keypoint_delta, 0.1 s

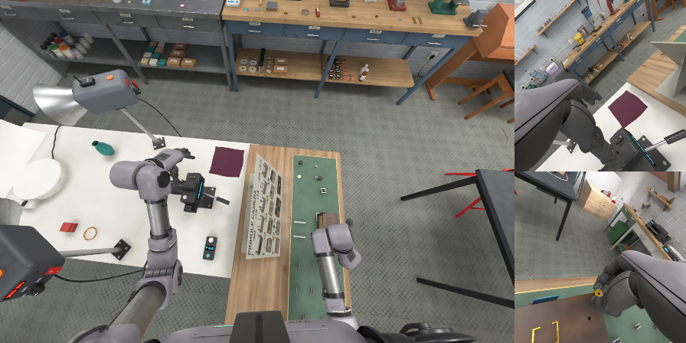R 369 825 -57, 0 100 0, 69 0 -72, 11, tips 15 33 124, 21 59 125, 5 59 125, -12 43 56, -28 40 50. L -286 620 251, 0 100 0, -29 0 -96, 96, tips 15 12 123, 26 -105 124, 5 -106 125, -16 -106 122, -40 -102 103. Base. Head -3 69. Camera 939, 0 93 36, 100 0 0

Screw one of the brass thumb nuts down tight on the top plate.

R500499499495499500505499497t500499500i500501500m500500499r500500500l500500500 L500500500 B500500500
